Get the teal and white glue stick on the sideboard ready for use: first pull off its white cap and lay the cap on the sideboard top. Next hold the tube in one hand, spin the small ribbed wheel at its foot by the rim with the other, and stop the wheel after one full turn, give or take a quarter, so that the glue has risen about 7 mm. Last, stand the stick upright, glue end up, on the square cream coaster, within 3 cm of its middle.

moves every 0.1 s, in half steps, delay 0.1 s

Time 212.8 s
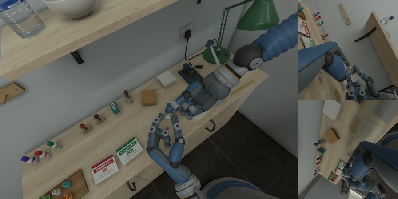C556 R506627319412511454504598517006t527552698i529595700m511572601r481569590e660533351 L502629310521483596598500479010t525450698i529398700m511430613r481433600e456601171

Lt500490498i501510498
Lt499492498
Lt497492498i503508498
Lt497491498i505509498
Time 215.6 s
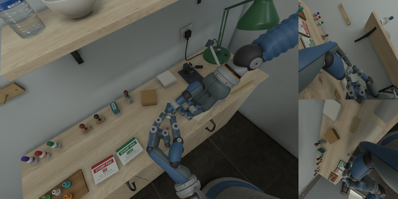C556 R506627319412512454504598517006t527552698i529595700m511572601r481569590e660533351 L502629309521483596598500479000t515443698i539406700m511430613r481433600e456601171

Lt500488498i502511497
Lt496498500i503502500
Lt495501500i504499500
Lt496503500i503497500
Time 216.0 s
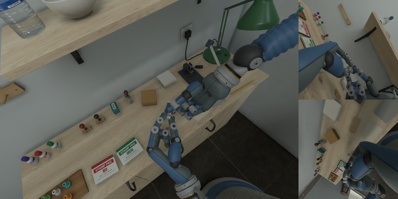C556 R506627319412512454504598517006t527552698i529595700m511572601r481569590e660533351 L502629309521483596598500479000t509439698i546410700m511430613r481433600e456601171

Lt502506500i499494500
Lt510510500i491491500
Lt517510500i485491500
Lt516508500i485493500
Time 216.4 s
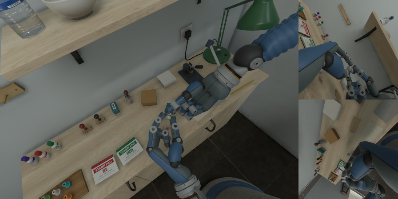C556 R506627319412512454504598517006t527552698i529595700m511572601r481569590e660533351 L502629310521483596598500479004t513446698i542402700m511430613r481433600e456601171

Lt510501499i490500499
Lt504494499i496506499
Lt502489498i500511498
Lt499490499i501510499
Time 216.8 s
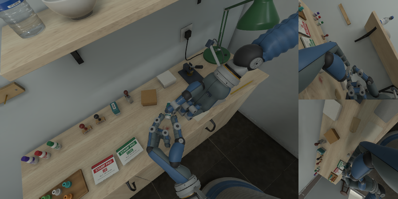C556 R506627319412511454504598517006t527552698i529595700m511572601r481569590e660533351 L502629310521483596598500479006t526448697i529401699m511430613r481433600e456601171

Li502508499
Lt497492498i503508498
Lt496491498i505509498
Lt495490498i507510498
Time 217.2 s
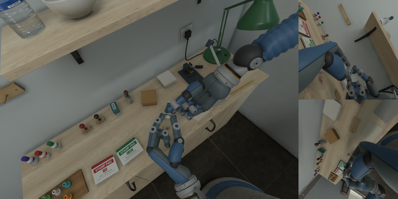C556 R507627319412511454504598517006t527552698i529595700m511572601r481569590e660533351 L502629309521483596598500479004t524447698i531403700m511430613r481433600e456601171

Lt494489499i507511498
Lt495487498i506512497
Lt497487498i504512497
Lt499488499i502511498
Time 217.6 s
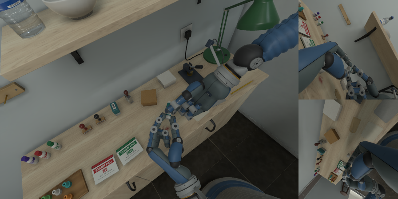C556 R507627319412512454504598517006t527552698i529595700m511572601r481569590e660533351 L502629309521483596598500479000t512441697i542408700m511430613r481433600e456601171

Lt497497500i503503500
Lt496500500i504499500
Lt496502500i505498500
Lt499505500i501495500
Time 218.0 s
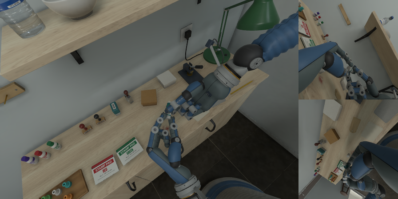C556 R506627319412512454504598517006t527552698i529595700m511572601r481569590e660533351 L502629309521483596598500479000t508439697i546409700m511430613r481433600e456601171

Lt506509500i494492500
Lt514510500i486490500
Lt517509500i484492500
Lt513503500i488498500
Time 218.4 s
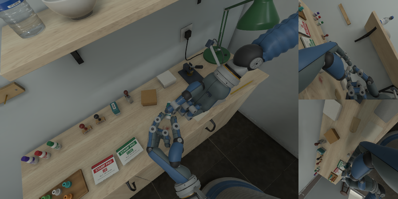C556 R506627319412511454504598517006t527552698i529595700m511572601r481569590e660533351 L502629310521483596598500479008t517448698i538400700m511430613r481433600e456601171

Lt507497499i494504499
Lt503491498i499510498
Lt502490498i501510498
Lt499491499i501509499
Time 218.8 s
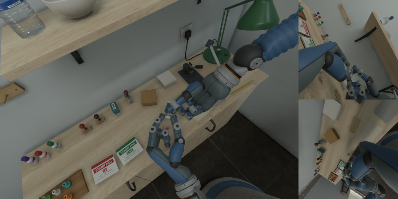C556 R506627319412511454504598517006t527552698i529595700m511572601r481569590e660533351 L502629310521483596598500479006t526448697i529402700m511430613r481433600e456601171

Li502508499
Lt498492498
Lt498492498i503508498
Lt498491498i504508497
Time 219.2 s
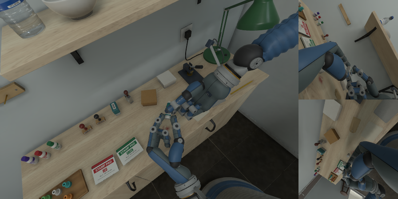C556 R507627319412511454504598517006t527552698i529595700m511572601r481569590e660533351 L502629309521483596598500479004t524447698i530403701m511430613r481433600e456601171

Lt498491498
Lt498491498i503508497
Li502508498
Li502508498
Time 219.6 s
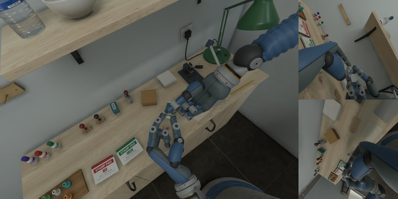C556 R506627319412512454504598517006t527552698i529595700m511572601r481569590e660533351 L502629310521483596598500479002t519445697i534404700m511430613r481433600e456601171

Lt499502500i502498500
Lt498504500i502496500
Lt499505500i502495500
Lt502504500i499496500
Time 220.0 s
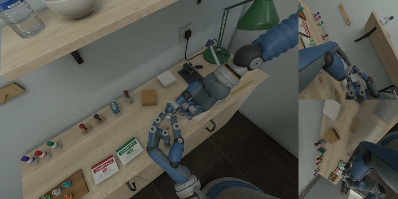C556 R506627319412511454504598517006t527552698i529595700m511572601r481569590e660533351 L502629310521483596598500479006t518448697i537401700m511430613r481433600e456601171

Lt506503500i495497500
Lt508502500i492498500
Lt506500500i493500500
Lt504497500i497503500
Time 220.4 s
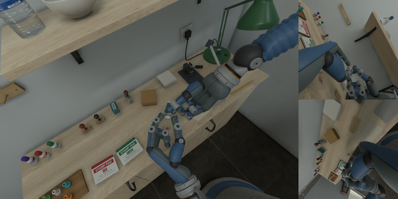C556 R506627319412511454504598517006t527552698i529595700m511572601r481569590e660533351 L502629310521483596598500479012t525451697i530397700m511430613r481433600e456601171

Lt502492499i499508499
Lt502489499i501511499
Lt499491498i501509498
hold
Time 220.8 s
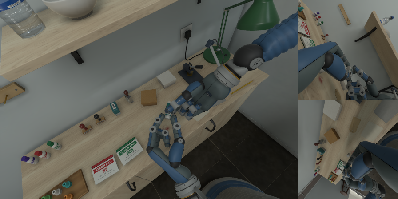C556 R506627319412511454504598517006t527552698i529595700m511572601r481569590e660533351 L502629310521483596598500479005t526447698i529402700m511430613r481433600e456601171

hold
hold
hold
Li502507498
Lt500492498
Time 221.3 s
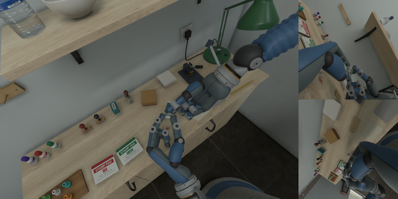C556 R506627319412511454504598517006t527552698i529595700m511572601r481569590e660533351 L502629310521483596598500479004t525447697i529403700m511429613r481433600e456601171

hold
hold
Lt502493499i501506499
Lt501499500i500501500
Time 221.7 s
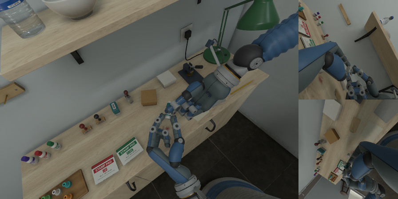C556 R506627319412512454504598517006t527552698i529595700m511572601r481569590e660533351 L502629310521483596598500479004t524447697i531403700m511430613r481433600e456601171

Lt500504500i500496500
Rt501521493 Lt500505500i500495500
hold
Lt501502500i499498500
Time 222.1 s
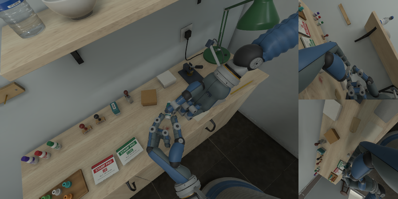C556 R506627319412511454504598517006t527552698i529595700m511572601r481569590e660533351 L502629310521483596598500479009t524450697i531400700m511430613r481433600e456601171

Lt502501500
Li498500500
Lt500500501i499500500m500500501r500500501
Lt501501501i499500500m499501505r500502505
Lm499501506r500502506
Lt501496500i500504500m500500505r500502505
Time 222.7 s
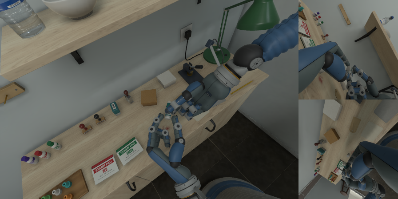C556 R506627319412511454504598517006t526552697i529595700m511572601r481569590e660533351 L502629310521483596598500479012t526452698i529397700m511430616r481434603e456601171

Lt500494500i500505500
Li500505500
Lt500495500i500505500
Lt500498499i500502499
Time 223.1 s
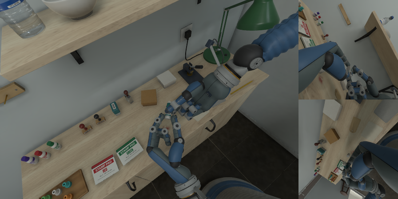C556 R506627319412511454504598517006t526552697i529595700m511572601r481569590e660533351 L502629310521483596598500479006t526448698i529401700m511430619r481435606e456601171

Lt501495498i501505498m500500498r500500498
Lt501493498i501506498m500501495r500500495
hold
Lm500500495r500500495
Lm500500495r500500495
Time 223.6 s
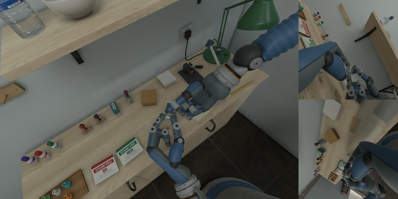C556 R506627319412511454504598517006t526552697i529595700m511572601r481569590e660533351 L502629310521483596598500479004t527447698i529402700m511431615r481435602e456601171

Lm500500495
Lm500500495r500499496
Lt500494498m500500495r500499496
hold
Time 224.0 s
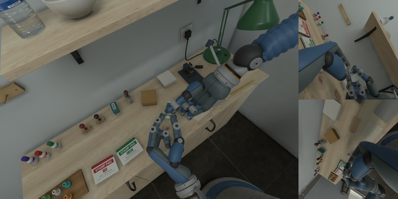C556 R506627319412511454504598517006t526552697i529595700m511572601r481569590e660533351 L502629310521483596598500479005t527447698i529402700m511430608r481435596e456601171

Lm500500495r500499496
hold
Lm500499497r500498497
Lm500498498r500498498
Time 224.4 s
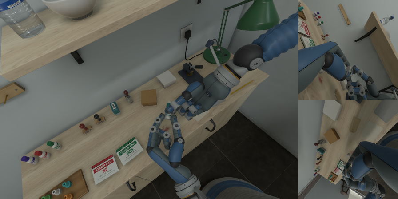C556 R506627319412511454504598517006t526552697i529595700m511572601r481569590e660533351 L502629310521483596598500479005t526447698i529402700m511430603r481433591e456601171

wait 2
Lt500497499i500502499m500501502r500501502
Lt500504500i500496500m500501504r500501504
Lt500505500m500501505r500501504
Lm500500505r500501504
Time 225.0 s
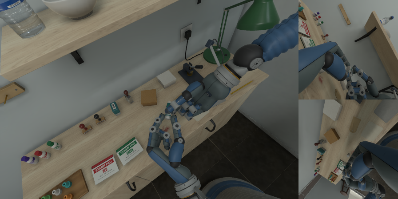C556 R506627319412511454504598517006t526552697i529595700m511572601r481569590e660533351 L502629310521483596598500479007t526448698i529401700m511429604r481433592e456601171

Lt500502500i500498500m500500504r500501503
Lm500500503r500501503
Lt500499500i500501500m500500503
Lt500496500i500504500r500500502
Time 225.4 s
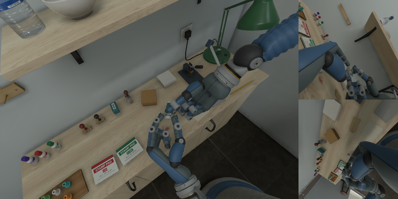C556 R506627319412511454504598517006t526552697i529595700m511572601r481569590e660533351 L502629310521483596598500479012t526452698i529398700m512429609r481434596e456601171

Rt503521494 Lt501491499i501509499
Lt501489498i501511498m500500501r500500502
Lt499491498i501509498m500500501
Lt498492498
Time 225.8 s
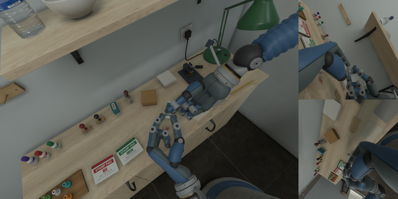C556 R506627319412511454504598517006t527552698i529595700m511572601r481569590e660533351 L502629310521483596598500479005t527447697i529403700m512429611r481434599e456601171

Lt498492498i503508498m500500501
Lt497491498i504508498
Lt497491498i505509498r500500501
Lt496490499i504509498m500500501
